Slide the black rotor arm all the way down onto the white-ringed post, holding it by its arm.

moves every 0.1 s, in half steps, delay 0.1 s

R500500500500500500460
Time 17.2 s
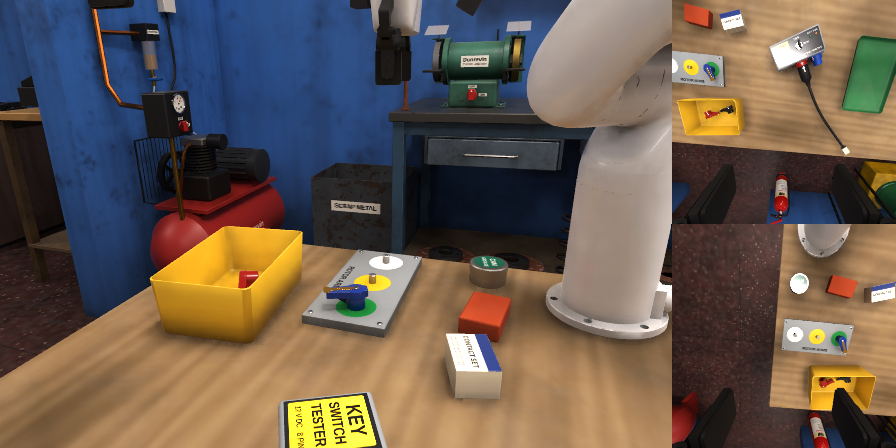C519 R519506417500600500475500403089e585444333 L460489327500600500475500403089e519434238

R500500500500498500460
R498502500500494500460
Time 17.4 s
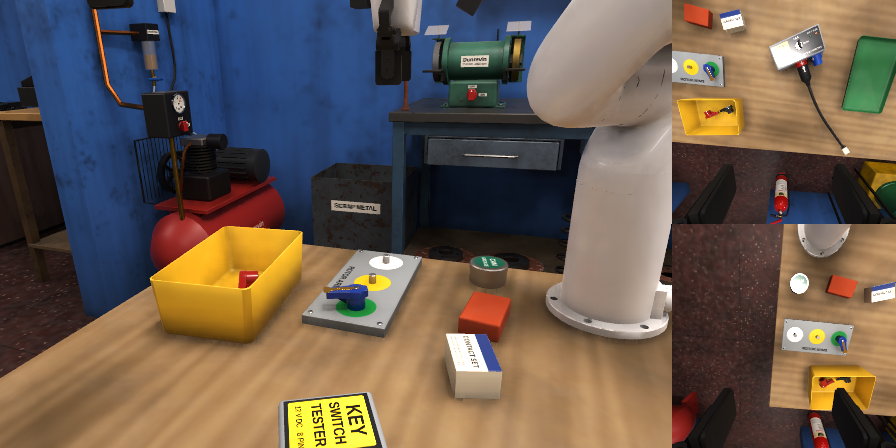C519 R519506417500600500475500403089e585444333 L460489327500600500475500403089e519434238

R494504497498482500460
R489508494496466499460
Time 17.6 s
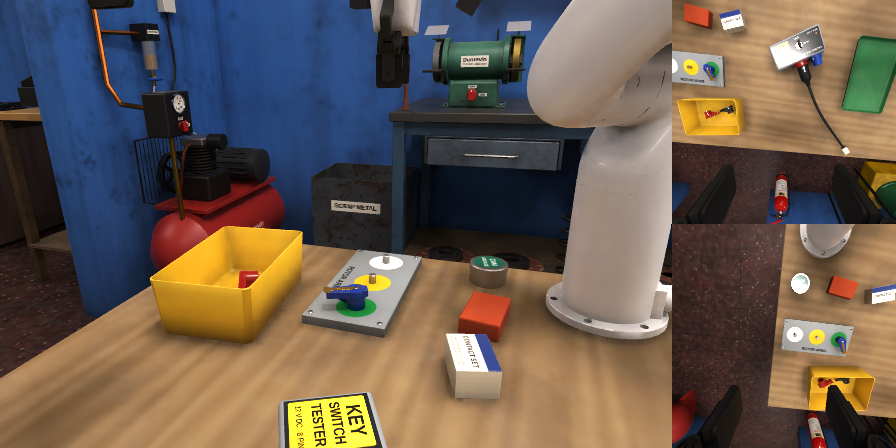C519 R518506417500600500478500402076e585443333 L460489327500600500475500403089e519434238

R481510492494444501460
R478516490491424502460
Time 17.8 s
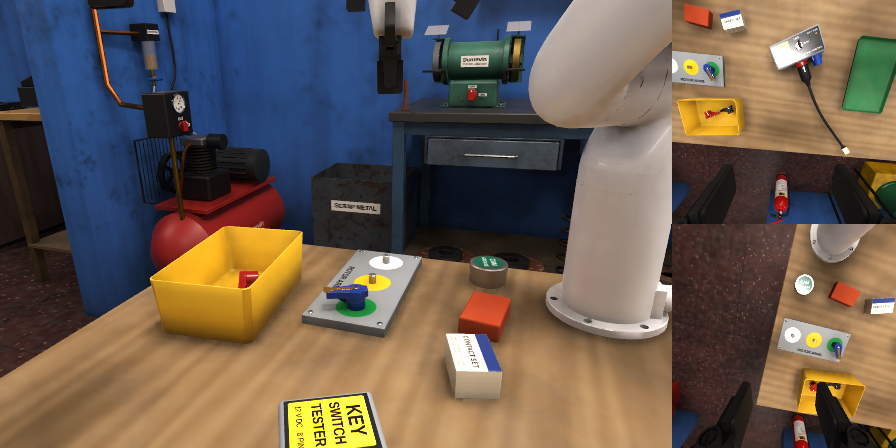C519 R517507416501600498494498400058e586442336 L460489327500600500475500403089e519434238

R472520487491410504463
R468522484491400504500
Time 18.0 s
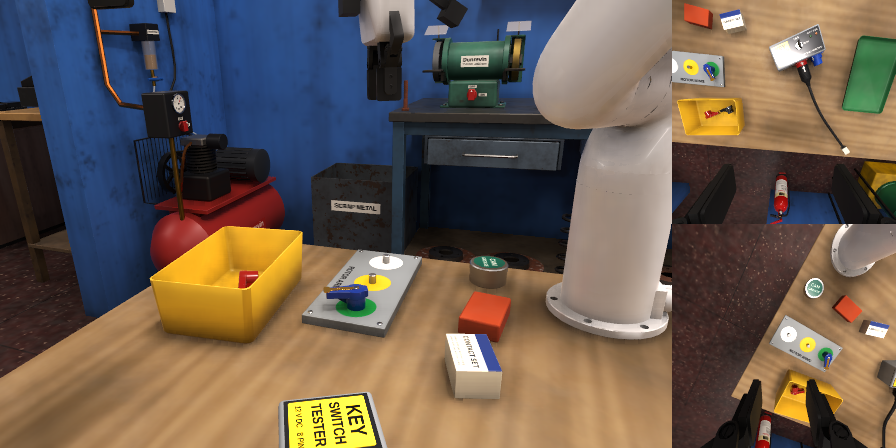C519 R514509415501600495525495403040e588439340 L460489327500600500474500403089e519434238

R468522484489396506500
R468522484488398510500
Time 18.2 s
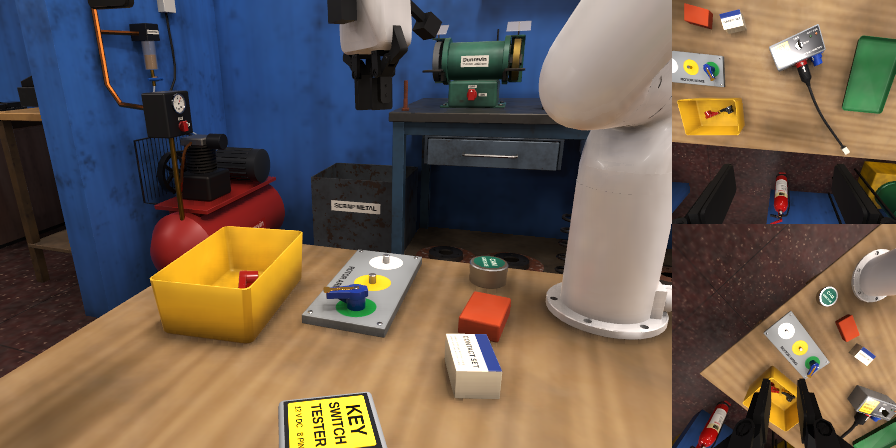C519 R511511413502600492560492420022e589436346 L460489327500600500475500403089e519434238

R468522484488398512500
R468522486487396514500
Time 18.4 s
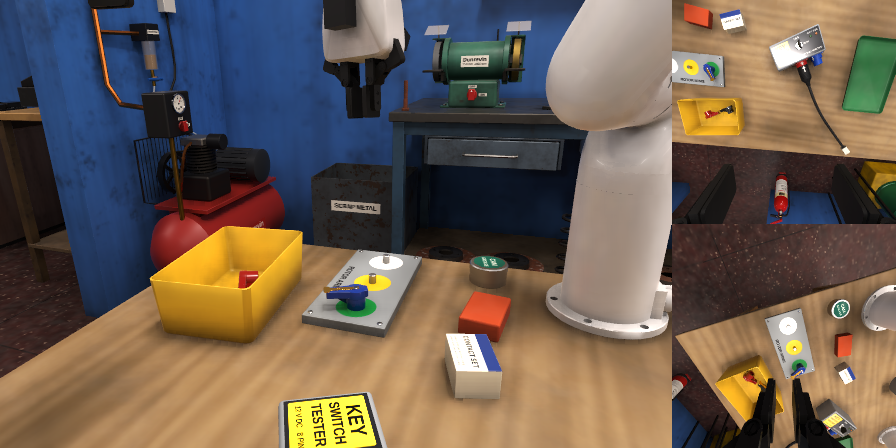C519 R507514411502599487586492450017e589434353 L460489327500600500475500403089e519434238

R468522486487398516500
R468522484487398518500
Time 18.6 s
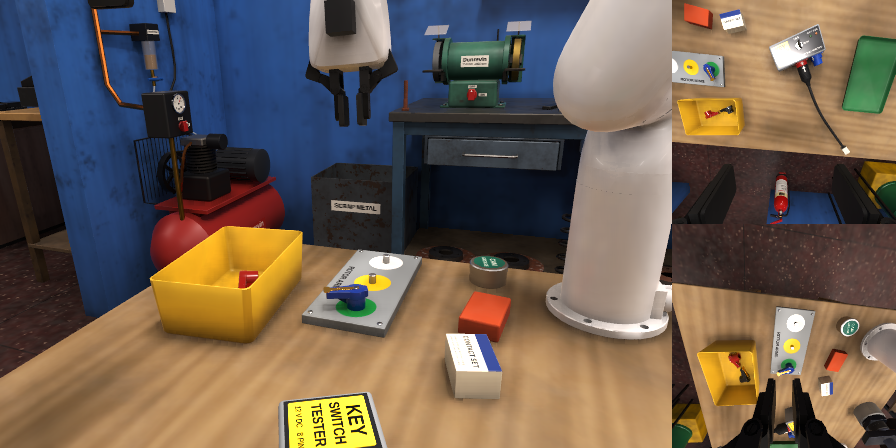C519 R504516410503599483599495486017e588432359 L460489327500600500475500403089e519434238

R466522484486398520500
R468522484486398522500
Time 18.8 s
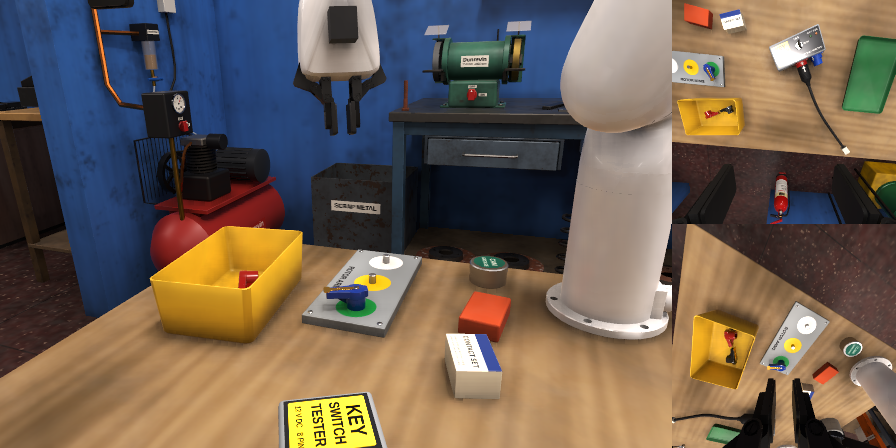C519 R500518408504598480597502525017e586431364 L460489327500600500475500403089e519434238

R468522484487400524500
R468520486487400528500
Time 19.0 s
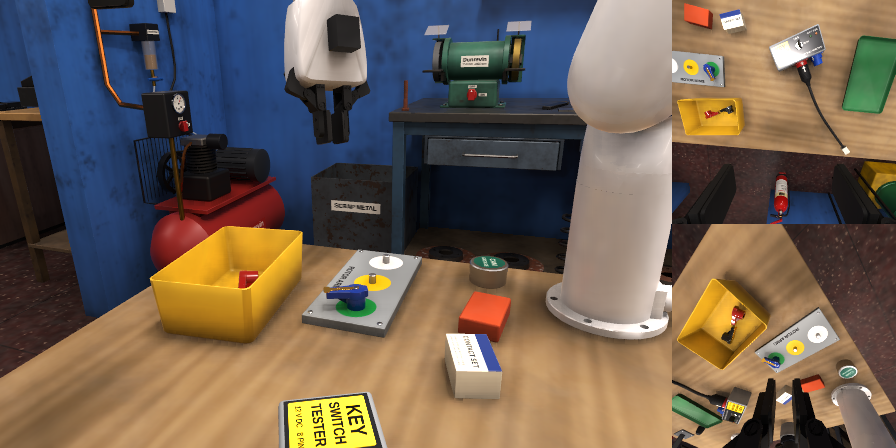C519 R497521406504597476580511559017e583430368 L460489327500600500474500403089e519434238

R468520486485400528500
R468522486484402530500
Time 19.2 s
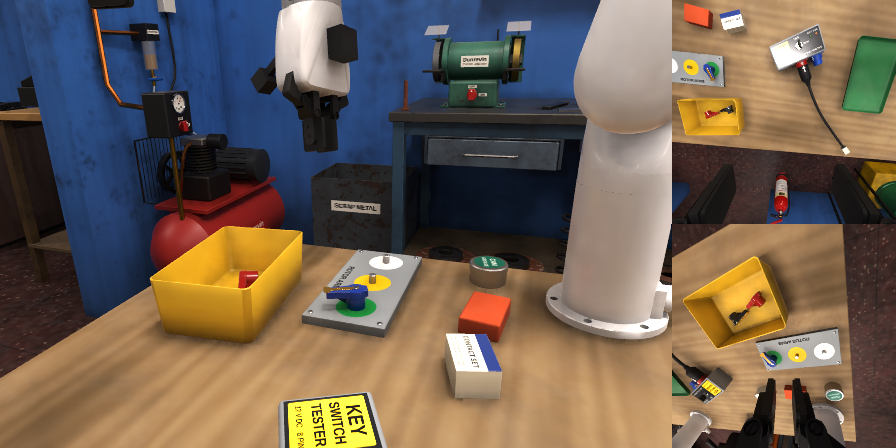C519 R493523405504596472551522583017e580429372 L460489327500600500475500403089e519434238

R466522484484400532500
R468522486486402534500
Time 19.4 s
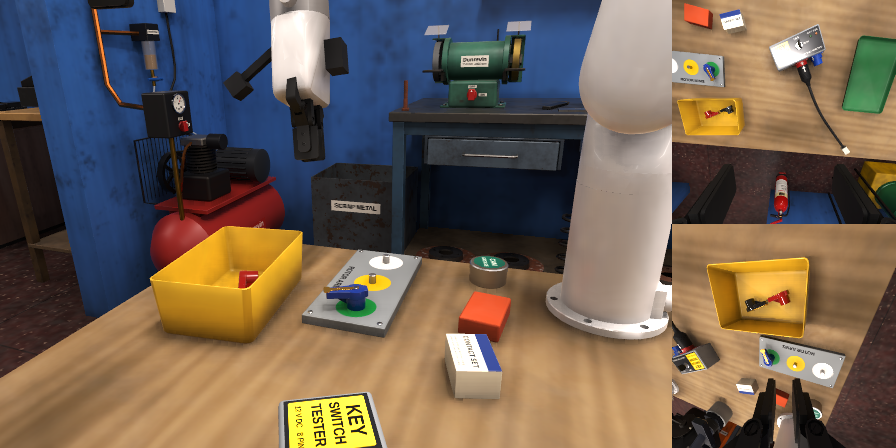C519 R490526403505595468514531594017e576429376 L460489327500600500475500403089e519434238

R468522484485402536500
R470522484483404537500
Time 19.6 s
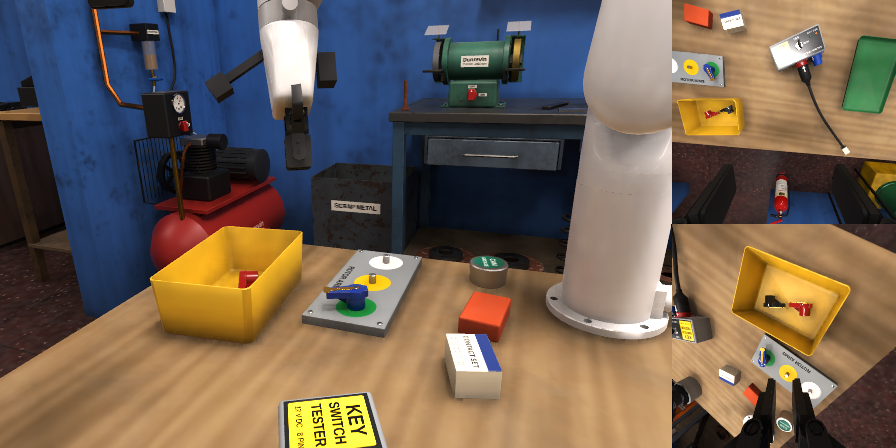C519 R486528401506594465475535590017e572429378 L460489327500600500475500403089e519434238

R468522486482404539500
R468524484484404542500
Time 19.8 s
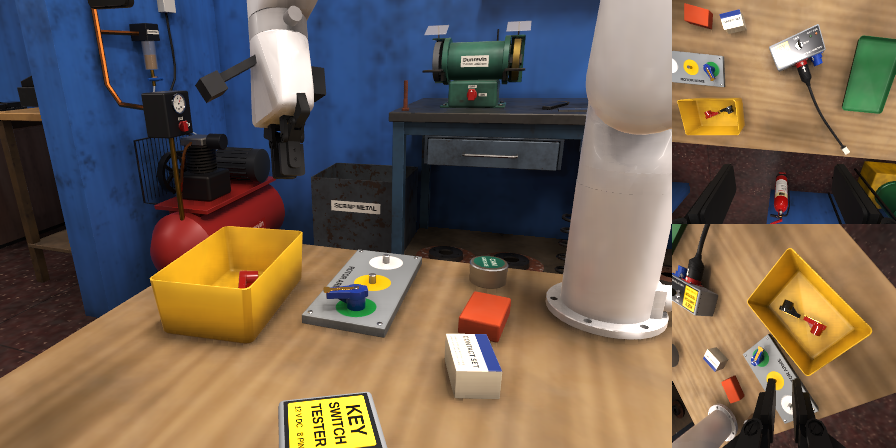C519 R483530400506592461440535572017e568430381 L460489327500600500475500403089e519434238

R466524484484406544500
R464526483484408544500
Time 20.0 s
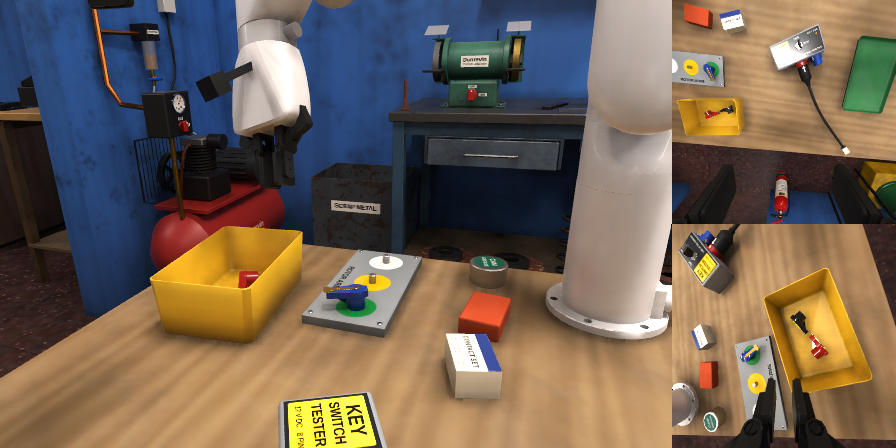C519 R479533398506590458414526544017e564430383 L460488327500600500475500403089e519434238

R465532481484420540500
R461536482488438532500
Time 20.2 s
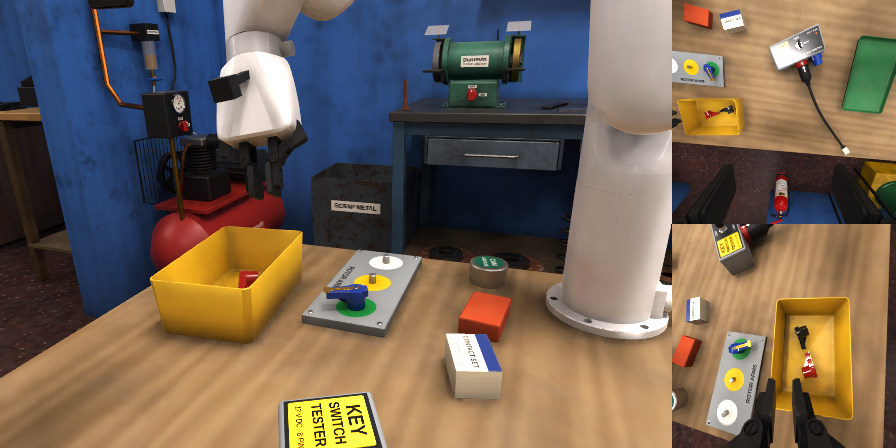C519 R475536396507589454402513511017e559432385 L460489327500600500475500403089e519434238

R464538485492460521500e463516526
R474532487498482510500
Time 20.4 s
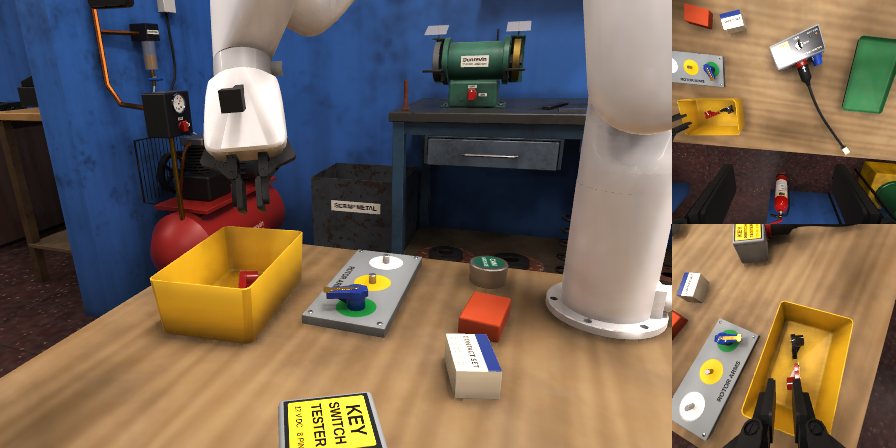C519 R471540394508587452401503490017e554434388 L460489327500600500475500403089e519434238

R483524493499496504500
R491512496
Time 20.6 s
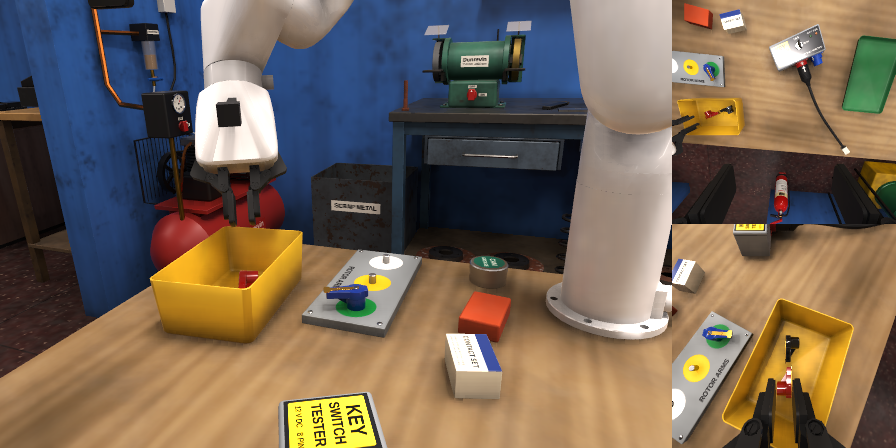C519 R469543393508587452401501485017e550435390 L460489327500600500474500403089e519434238

R496504499
hold
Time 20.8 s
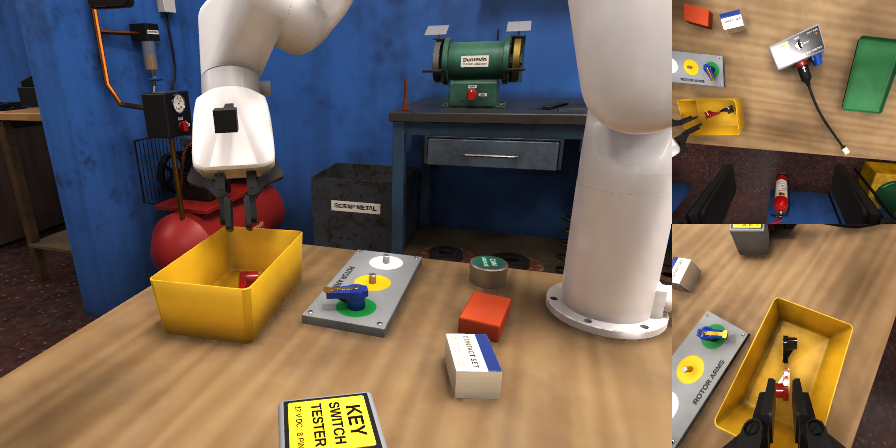C519 R468544393507587452401500485017e549436391 L460489327500600500475500403089e519434238

hold
R500500500
R500502498
R501506496
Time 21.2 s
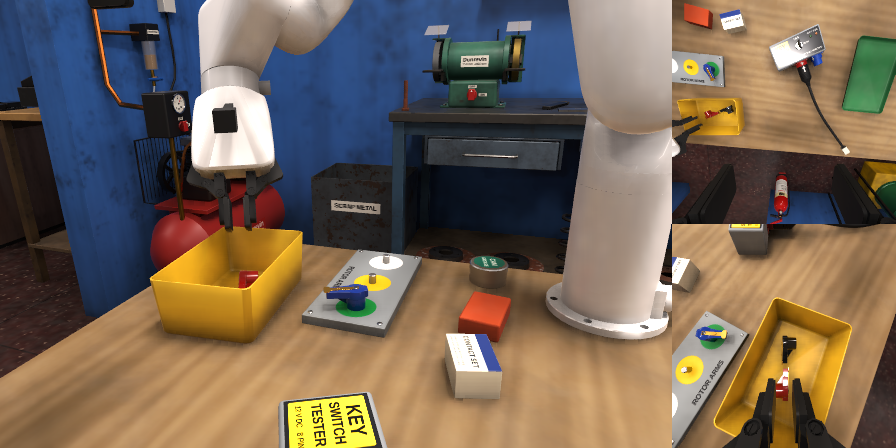C519 R468544393507587452401500485017e549436391 L460489327500600500475500403089e519434238

R502520488502502500500
R502534478504502501500
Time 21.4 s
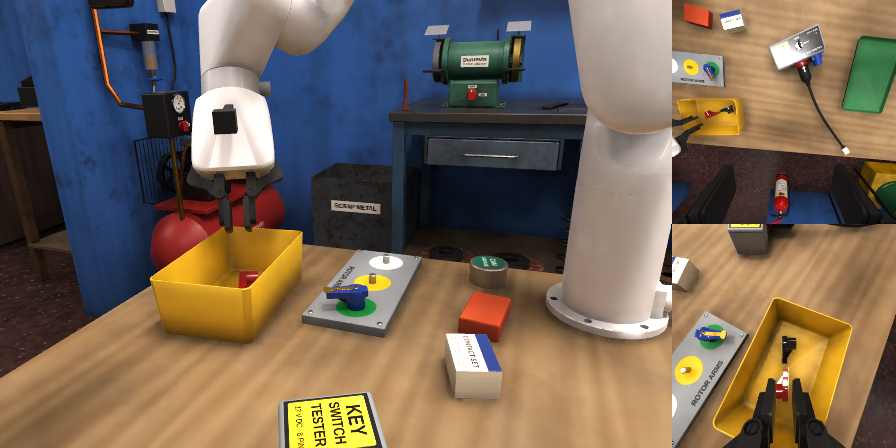C519 R468545392507587452401500486017e549436391 L460489327500600500475500403089e519434238

R504550470504502501500
R504556470506502501500
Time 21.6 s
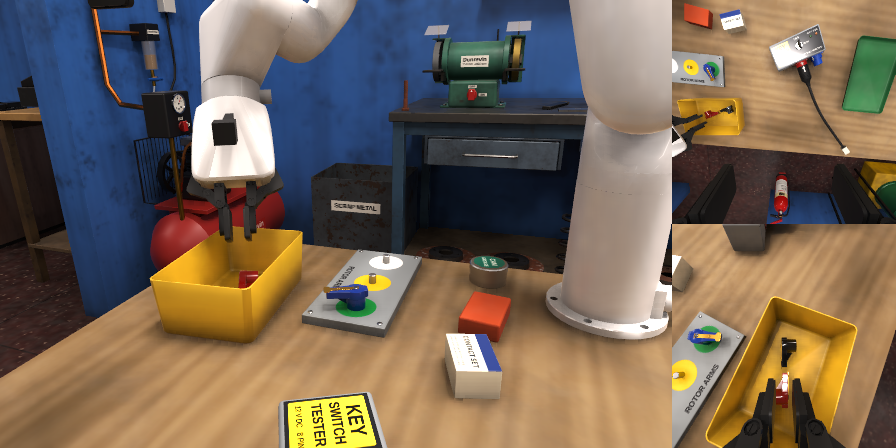C519 R468549390507588453401500486017e548436390 L460489327500600500475500403089e519434238

R505554472
R502540476
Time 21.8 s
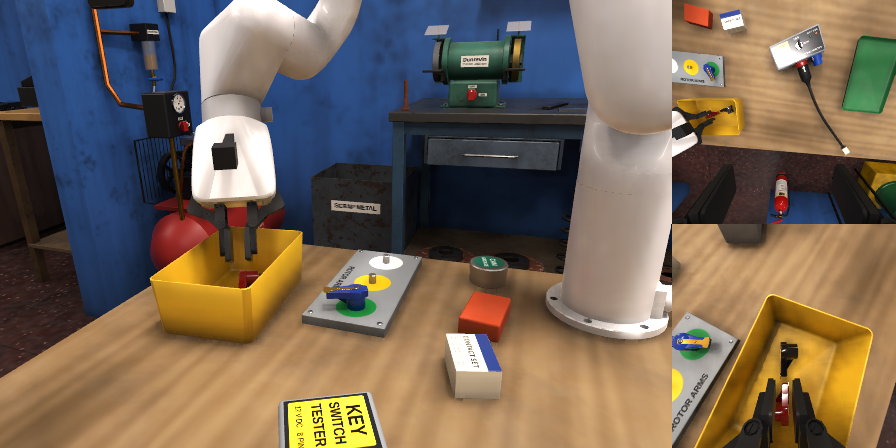C519 R468555387506589454401501487017e546437390 L460489327500600500475500403089e519434238

R503532486
R503522486
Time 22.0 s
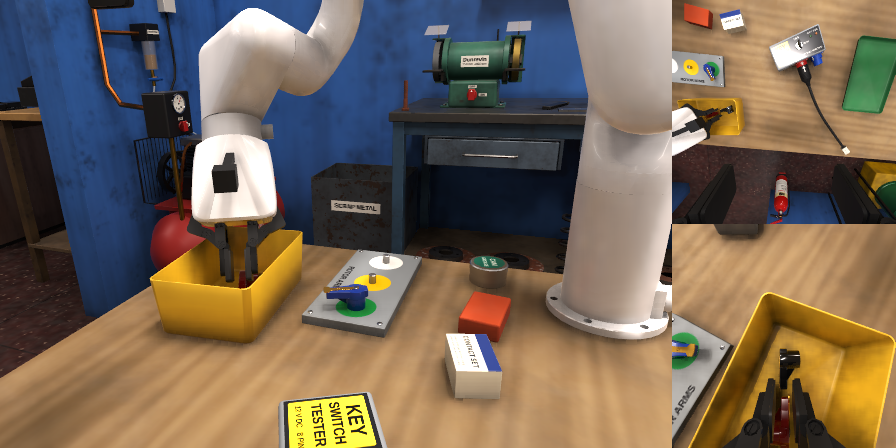C519 R469559385506589455401500487017e544438391 L460489327500600500474500403089e519434238

R501514492
hold
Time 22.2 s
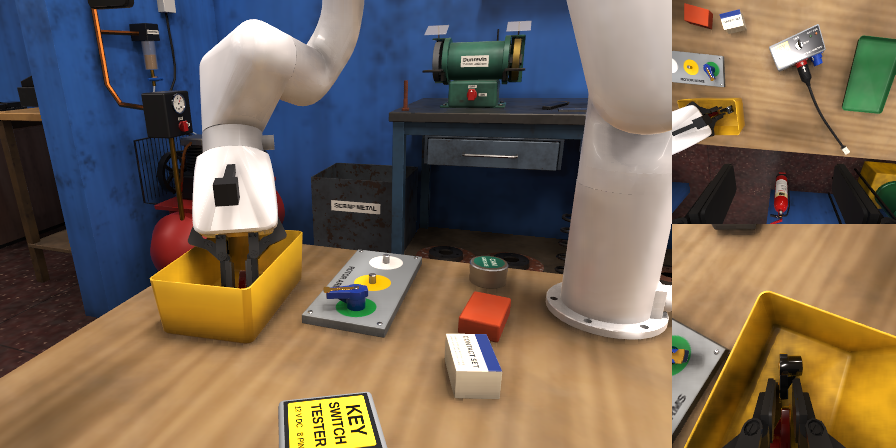C519 R469562383506589455401500487017e543439391 L460489327500600500475500403089e519434238

hold
hold
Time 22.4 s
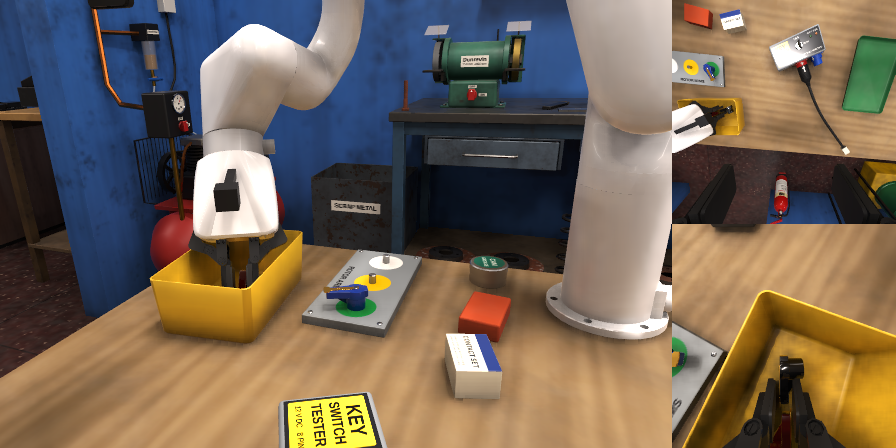C519 R469563382506589455401500487017e543439391 L460489327500600500475500403089e519434238

R500500500500500500483
hold
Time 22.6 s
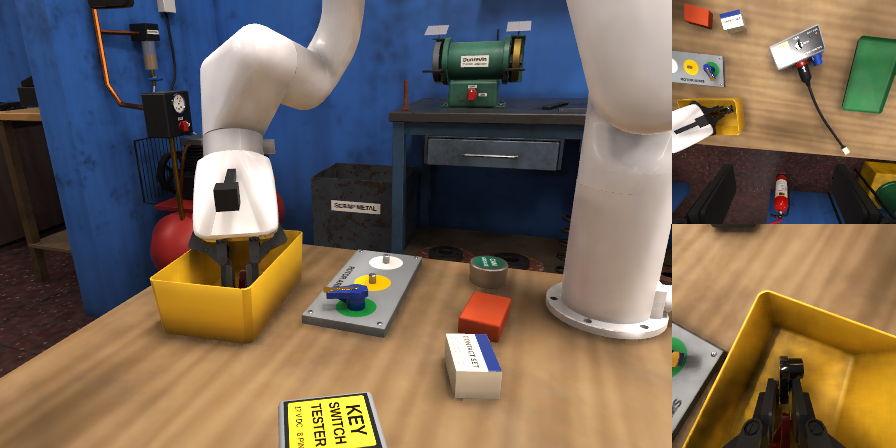C519 R469563383506589455401500487017e543439391 L460489327500600500475500403089e519434238

hold
hold
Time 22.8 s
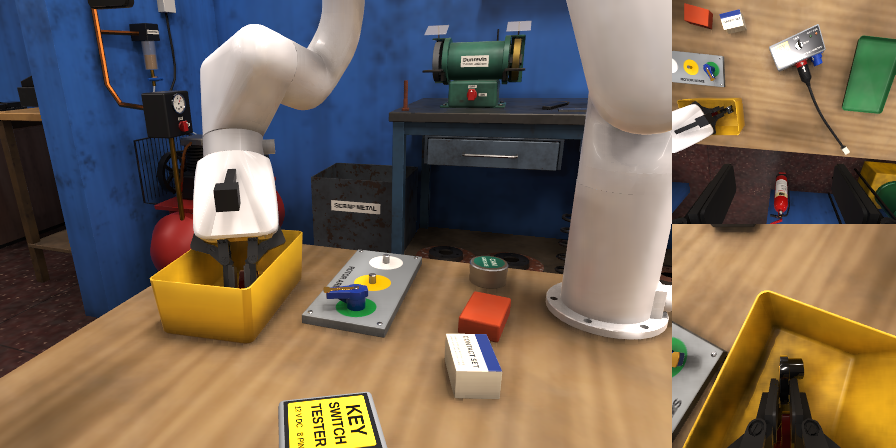C519 R469563382506589455401500487010e543439391 L460489327500600500475500403089e519434238

hold
hold
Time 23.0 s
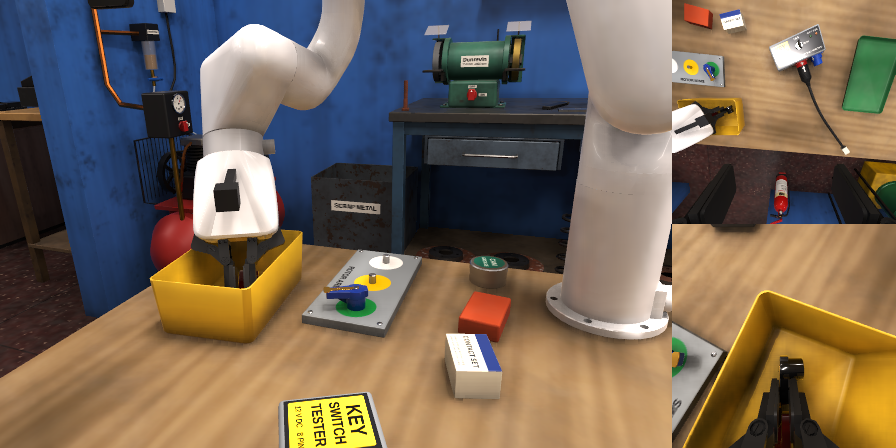C519 R469563382506589455401500487009e543439391 L460489327500600500475500403089e519434238

hold
hold
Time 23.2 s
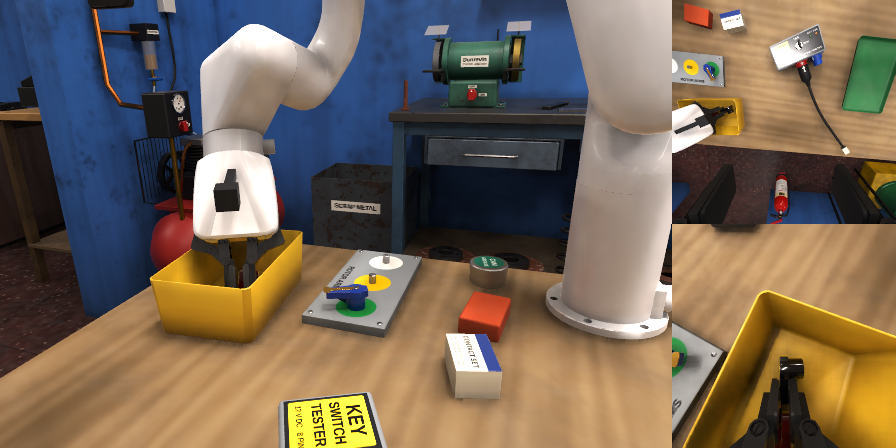C519 R469563382506589455401500487009e543439391 L460489327500600500475500403089e519434238

R500496502
R499490506
R497472516
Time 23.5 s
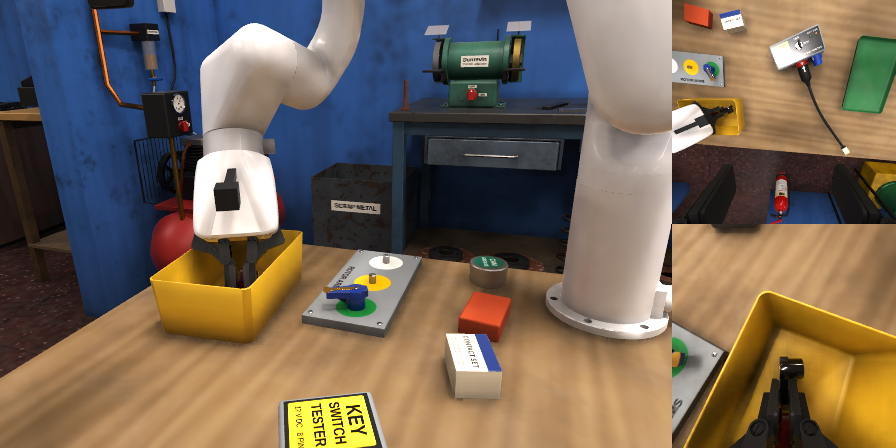C519 R469562383506589455401500487009e543439391 L460489327500600500475500403089e519434238

R496454524500502500500
R493430535498504500500
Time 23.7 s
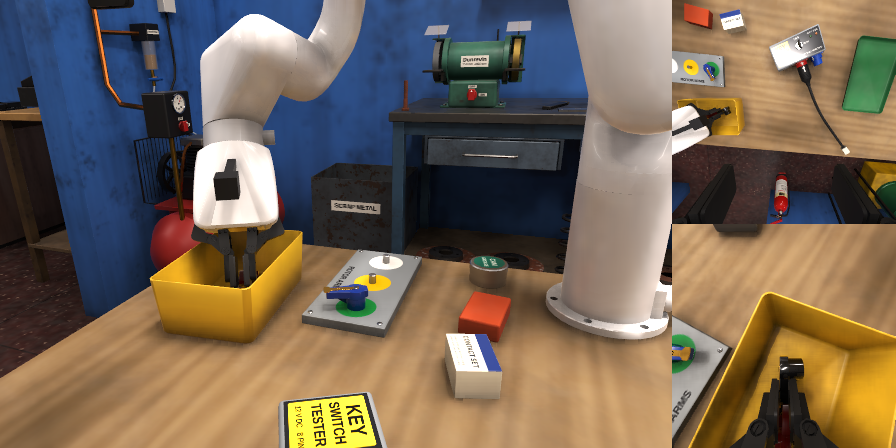C519 R469559385506589455401500488009e544438391 L460489327500600500475500403089e519434238

R498416542494508497500
R507416550487526492500
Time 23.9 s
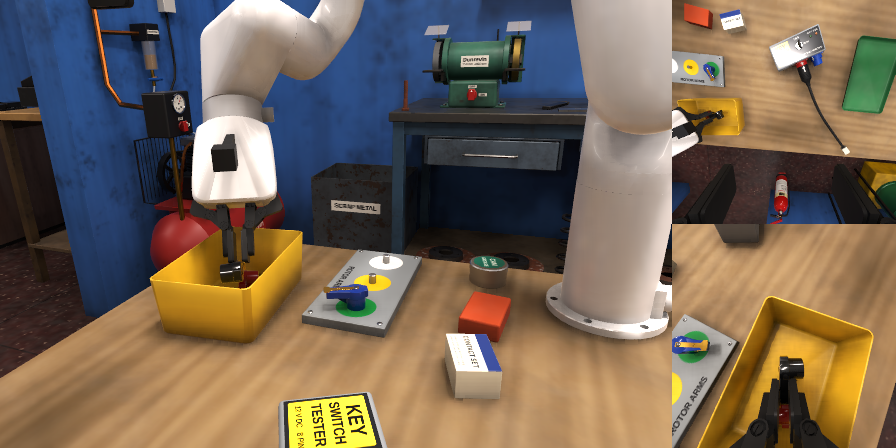C519 R468551389505589454401500489009e548436390 L460489327500600500475500403089e519434238

R524432545477542483500
R543458541469554480500
